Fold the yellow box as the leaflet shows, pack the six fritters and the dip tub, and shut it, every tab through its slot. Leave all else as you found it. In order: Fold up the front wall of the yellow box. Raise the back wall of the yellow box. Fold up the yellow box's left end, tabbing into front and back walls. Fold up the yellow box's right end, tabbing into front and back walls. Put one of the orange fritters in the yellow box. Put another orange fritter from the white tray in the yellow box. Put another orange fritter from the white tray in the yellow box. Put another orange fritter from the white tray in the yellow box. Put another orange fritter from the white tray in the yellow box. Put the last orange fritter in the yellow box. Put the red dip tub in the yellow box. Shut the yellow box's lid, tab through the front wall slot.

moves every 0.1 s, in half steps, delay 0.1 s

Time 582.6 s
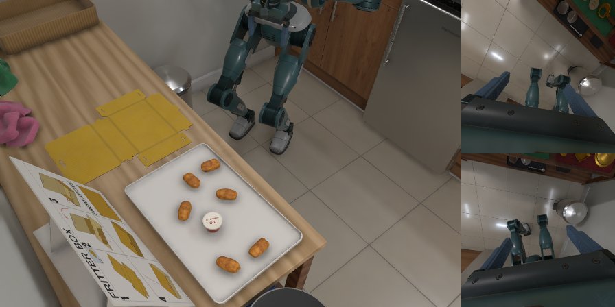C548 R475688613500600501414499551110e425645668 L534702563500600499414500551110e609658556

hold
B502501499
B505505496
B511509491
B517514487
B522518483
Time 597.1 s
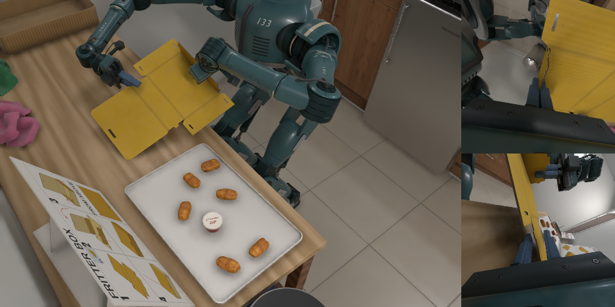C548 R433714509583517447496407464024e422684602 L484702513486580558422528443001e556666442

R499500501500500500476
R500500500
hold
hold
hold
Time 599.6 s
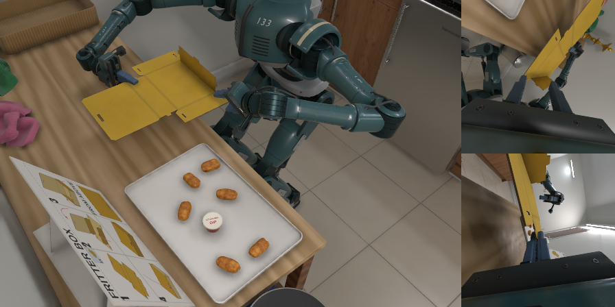C548 R431710508581500441500400500001e423690604 L497699475444547569452415519046e602684447

L496570480486528547500
L498554487491520533500
L500526494495510514500
R500498500 L500506500497502503500
hold
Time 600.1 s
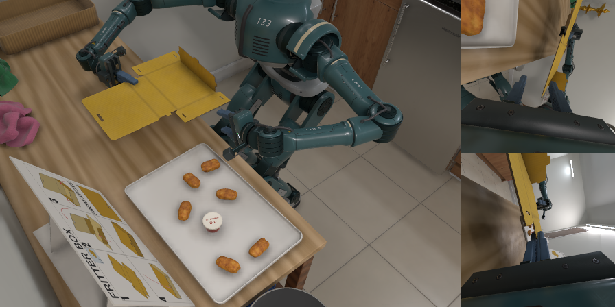C548 R431709508581500441500400500001e423690604 L497710472444537574478407530046e601687446

hold
L473496532497500500500
R500500500499500501500 L447492563497500500504e460500482
R500496500492500509500 L443488567
R500490500485502519500 L454482556503500500500
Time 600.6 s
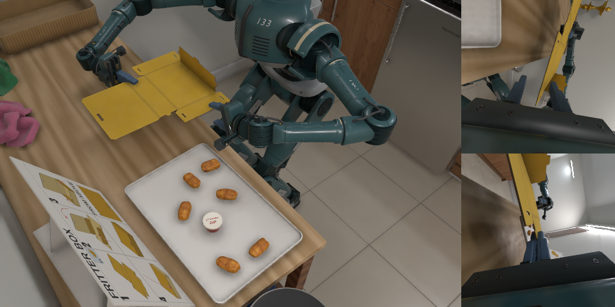C548 R431709508581502441505400504001e423690604 L487708484444538574478408531050e594687443

R501486501478502529500 L474488534
R503484503473500535500e498482511
R504486501472500536500e498480511 L499500499
R503490500472500539500 L496502496
R497494497472500539500 L490508493
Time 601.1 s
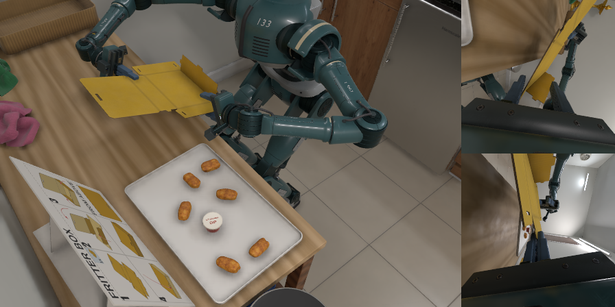C548 R431705508578512439534410526001e422686608 L484707486444537574478407530050e590688442

R491498495472500539500 L485514489
R488506492472502539500 L482518484
R485510489472502539500 L478520482
R484512488473502541500 L475522480
R485514486473502541500 L474522478500500500492
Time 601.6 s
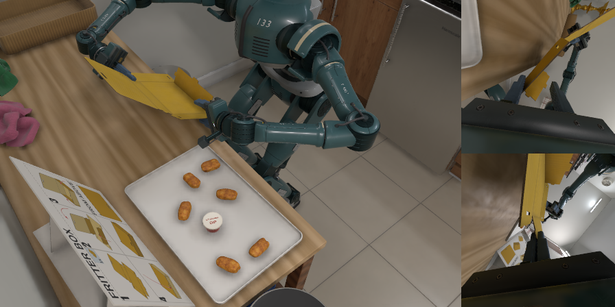C548 R428707505571523433565442549001e422686609 L478713481445537574478407530050e585690441

R487516488473500541500e502496507 L475522480
R488516489473500541500 L475522483500500500482
R491514492473502541500 L477520484
R496514496472502539500 L481516485500500500492
R500510500472500539500 L485510489e490498499
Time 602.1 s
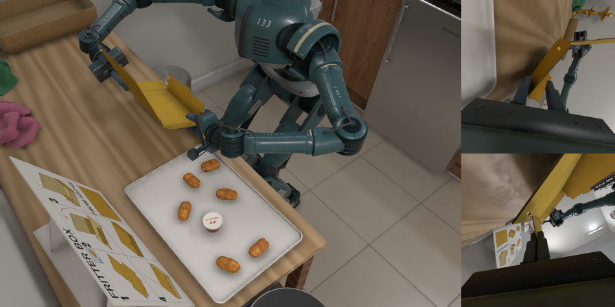C548 R425710503562528427578480559001e422688612 L472718477445537575478407530026e578693440

R506506503476500538500 L491506495500498500474
R506502503485502525500
R503502500 L499502499
hold
hold
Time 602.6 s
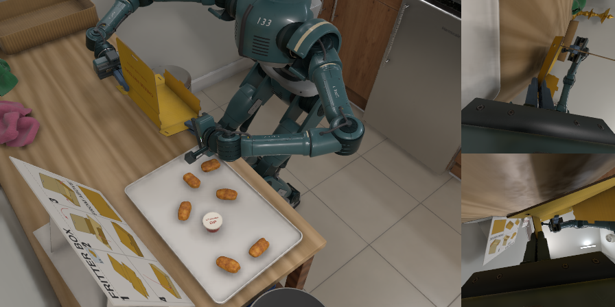C548 R426711504557531424580501560001e423688616 L471719476445537575478407530001e577693440

L500502500
hold
hold
R499502499 L499502501487498488500
R499508499 L496504504472498477500
R499516501496502499500 L495508506469498474500
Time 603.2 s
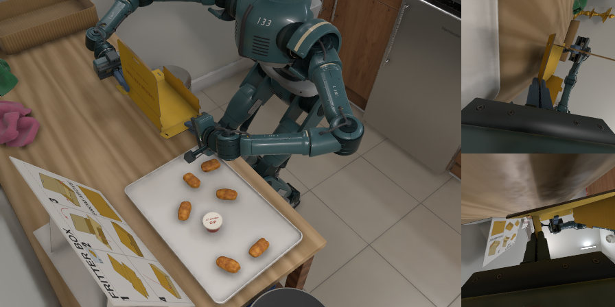C548 R426712504557531424580501560001e423689616 L471719476447545571474411537001e575689440

R500524500 L496516507469498474500
R500528497 L496522507469498474500
R500530497497502500500 L496524507469498474500
R500530497 L495524509471498476500e455464502
R499530499 L495522509471498476500e449458505
